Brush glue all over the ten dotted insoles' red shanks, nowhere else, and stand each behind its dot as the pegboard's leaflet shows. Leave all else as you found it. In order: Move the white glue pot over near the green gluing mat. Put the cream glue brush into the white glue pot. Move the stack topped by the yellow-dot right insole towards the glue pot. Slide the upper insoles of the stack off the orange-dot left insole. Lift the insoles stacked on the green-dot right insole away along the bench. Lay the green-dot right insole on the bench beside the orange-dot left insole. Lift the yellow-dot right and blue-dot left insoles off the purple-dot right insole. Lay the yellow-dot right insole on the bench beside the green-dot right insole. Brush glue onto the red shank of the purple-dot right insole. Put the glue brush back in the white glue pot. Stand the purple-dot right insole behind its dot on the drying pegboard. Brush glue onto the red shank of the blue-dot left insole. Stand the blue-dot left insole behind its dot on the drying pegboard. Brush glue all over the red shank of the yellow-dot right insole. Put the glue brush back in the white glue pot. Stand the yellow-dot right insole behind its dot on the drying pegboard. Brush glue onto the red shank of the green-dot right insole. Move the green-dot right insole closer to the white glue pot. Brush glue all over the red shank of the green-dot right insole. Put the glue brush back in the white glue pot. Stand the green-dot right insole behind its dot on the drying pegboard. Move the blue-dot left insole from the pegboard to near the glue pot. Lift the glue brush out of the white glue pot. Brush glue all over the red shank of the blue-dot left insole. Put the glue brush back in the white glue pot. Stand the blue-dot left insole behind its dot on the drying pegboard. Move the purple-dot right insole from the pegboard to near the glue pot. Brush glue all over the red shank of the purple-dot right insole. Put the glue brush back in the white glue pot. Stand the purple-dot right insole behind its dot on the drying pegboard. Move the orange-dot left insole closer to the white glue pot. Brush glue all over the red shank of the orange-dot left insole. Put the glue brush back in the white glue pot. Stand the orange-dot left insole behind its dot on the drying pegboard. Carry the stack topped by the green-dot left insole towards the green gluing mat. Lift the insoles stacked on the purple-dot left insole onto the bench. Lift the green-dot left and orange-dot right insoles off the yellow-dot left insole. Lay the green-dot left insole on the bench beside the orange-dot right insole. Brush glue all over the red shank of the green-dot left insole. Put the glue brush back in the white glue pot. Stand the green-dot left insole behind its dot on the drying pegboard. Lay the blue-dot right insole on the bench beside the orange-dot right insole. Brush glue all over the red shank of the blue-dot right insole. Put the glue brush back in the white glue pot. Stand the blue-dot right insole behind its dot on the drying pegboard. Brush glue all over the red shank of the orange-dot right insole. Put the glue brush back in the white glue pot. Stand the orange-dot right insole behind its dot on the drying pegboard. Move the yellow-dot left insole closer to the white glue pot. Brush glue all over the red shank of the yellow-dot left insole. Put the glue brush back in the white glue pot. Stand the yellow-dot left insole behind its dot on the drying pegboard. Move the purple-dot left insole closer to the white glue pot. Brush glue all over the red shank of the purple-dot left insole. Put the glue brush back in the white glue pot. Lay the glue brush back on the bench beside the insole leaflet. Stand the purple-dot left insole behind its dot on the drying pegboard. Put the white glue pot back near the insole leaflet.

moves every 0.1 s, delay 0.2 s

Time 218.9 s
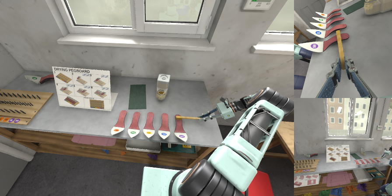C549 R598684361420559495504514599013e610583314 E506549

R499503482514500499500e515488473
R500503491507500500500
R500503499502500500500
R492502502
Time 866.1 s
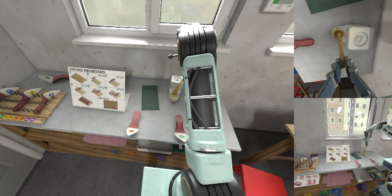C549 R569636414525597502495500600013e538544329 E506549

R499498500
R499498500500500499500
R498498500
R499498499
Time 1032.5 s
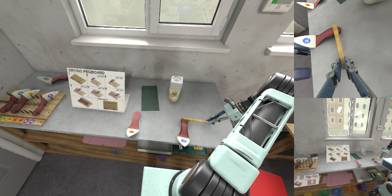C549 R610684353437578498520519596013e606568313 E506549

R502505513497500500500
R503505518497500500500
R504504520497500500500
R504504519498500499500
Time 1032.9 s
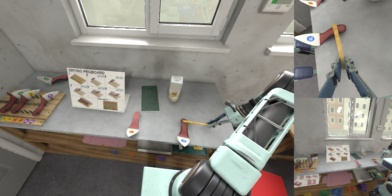C549 R609685350437577496520521596013e607567312 E506549

R504505519500500499500
R504504516502500499500
R500497501503500499500
R495490482503500499500
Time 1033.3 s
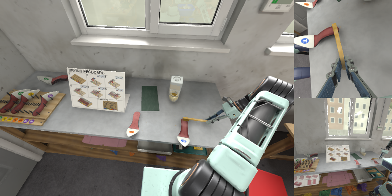C549 R611687358437578494520523595013e606575316 E506549

R494489468
R494493465501500500500
R496499481
R500503500499499500500
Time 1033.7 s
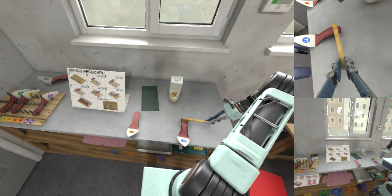C549 R610684353439579497520519596013e606567313 E506549

R502505513497499500500
R503505518497500500500
R504505519497500500500
R504504519
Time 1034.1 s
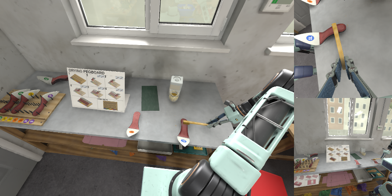C549 R609684350439579496519520596013e606566312 E506549

R504505519500500499500
R504503516502500499500
R500495499503500499500
R497487480504501499500
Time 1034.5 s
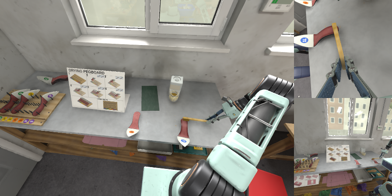C549 R611686357439579493519523595013e605574317 E506549

R492487465510501498500
R488492458516500496500
R485495456518499496500
R489496470512499498500
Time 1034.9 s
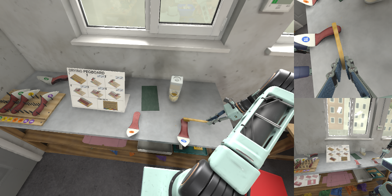C549 R610684354440580498520517596013e606563311 E506549

hold
R500500499500499500500
R500501500
hold
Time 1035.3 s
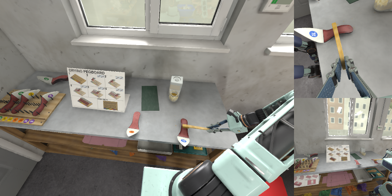C549 R606681339444582516521495598013e609550298 E506549

hold
hold
hold
hold
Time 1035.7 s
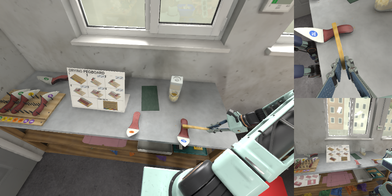C549 R606682339444582515520495598013e608550298 E506549

hold
hold
R500491501
R498481504
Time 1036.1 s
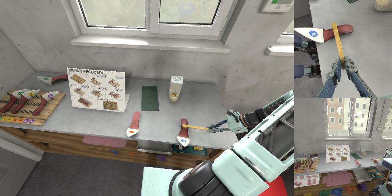C549 R606682339444582515520495598013e608550298 E506549

R492473516500499496500
R485470531499497492500
R481470539498496489500
R480471540499496489500
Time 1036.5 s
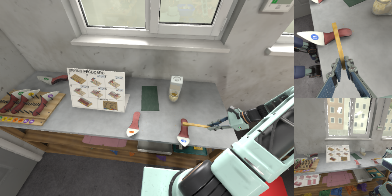C549 R604675342446583515520495598013e604544298 E506549

R481470541499496489500
R481470541499496489500
R480470541499496489500
R481471539498497489500
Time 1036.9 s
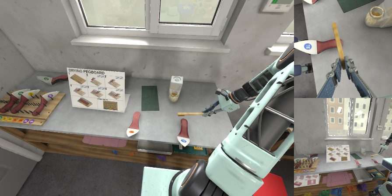C549 R596661359460591510512494599013e587533305 E506549

R481470541498497489500
R481471540498496489500
R481471540498496489500
R481471540498496489500
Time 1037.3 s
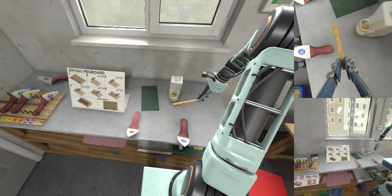C549 R587648377476597506506495600013e570529310 E506549

R481472539498496489500
R481473538498496490500
R486478530498497492500
R491486520498498494500
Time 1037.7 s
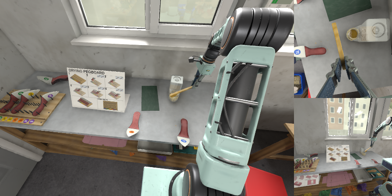C549 R578635394492600502499498600013e558531316 E506549

R496494509
hold
hold
hold
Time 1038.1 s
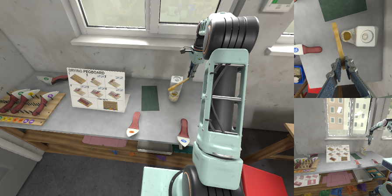C549 R574629404502600499495501600013e552535322 E506549

hold
hold
hold
hold
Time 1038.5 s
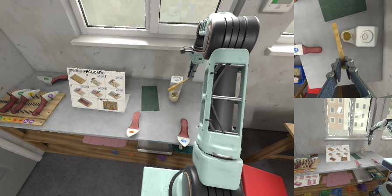C549 R574629404501600499495501600013e552535322 E506549

R498500503500500495500
R497499506501500490500
R494499508501500485500
R495498509501500482500
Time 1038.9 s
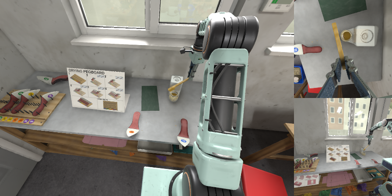C549 R573629404504600499495501600013e551535322 E506549

R495498510500499481500
R495499511500499482500
R494499511501500481500
R494499510501500482500
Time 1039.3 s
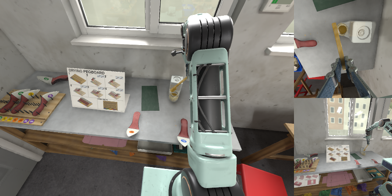C549 R571628408528596500495501600013e539537324 E506549

R494503508501500484500
R495510506501500487500
R495518504
R496523502
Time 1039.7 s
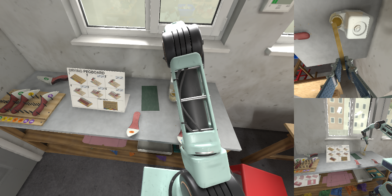C549 R569628412552585502495501600013e527543327 E506549

R500524500500500503500
R501523500500500505500
R503522500500500506500
R504521500500499507500
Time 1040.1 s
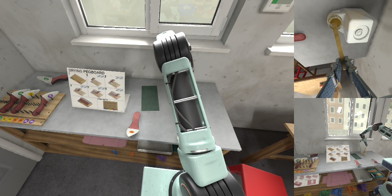C549 R567638413556583502495501600013e523548329 E506549

R505518499500500508500
R506514500500500508500
R508512500500500508500
R509510501500500508500
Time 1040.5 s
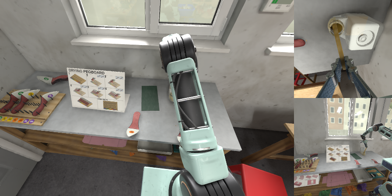C549 R569647413548588502495501600013e528550331 E506549

R509509500500500508500
R509509500500500508500
R508508500500500507500
R506506500500500506500
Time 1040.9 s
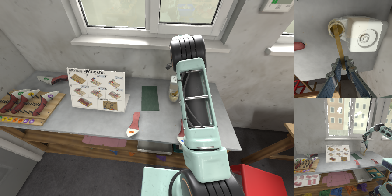C549 R573652413537593501495501600013e535550332 E506549

R504503500
R501501501500500501527
hold
R500500500
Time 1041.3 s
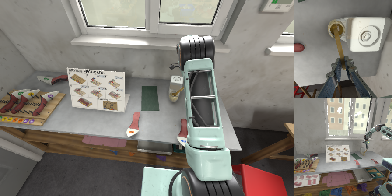C549 R575654413529596501495500600013e541551333 E506549

hold
hold
hold
hold
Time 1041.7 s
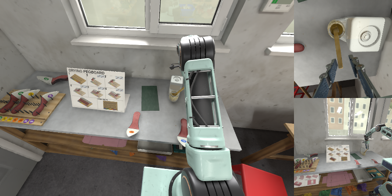C549 R575654413529596501495500600040e541551333 E506549

hold
hold
hold
R500498500
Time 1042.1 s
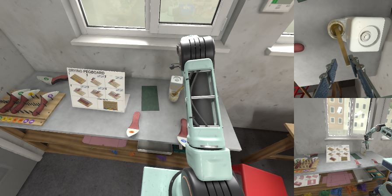C549 R575654413529596501495500600040e541551333 E506549

R497491500
R495483497500499501488
R495479483501497508500
R497480467503494516500e528454466
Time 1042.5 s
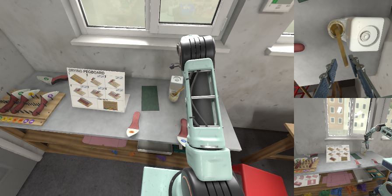C549 R575653413529596501495500600040e541550333 E506549

R501488453506492523500e545450455
R502499444507490527500e554458451
R502507439508489530500e553470454
R502510437509489531500e548483461
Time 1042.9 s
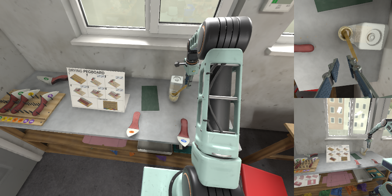C549 R574645401508599507488494599028e552533320 E506549

R503514439511490530500e552496466
R503517441511490529500e561509470
R504520441511490528500
R503523440513491529500
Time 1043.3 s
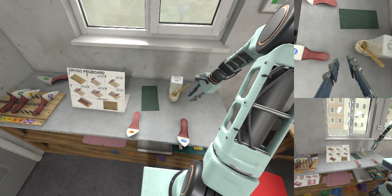C549 R575649374464591519480473594028e574524302 E506549

R503526441514492528500
R503528443513492527500
R503531444513493526500
R503533445513494525500
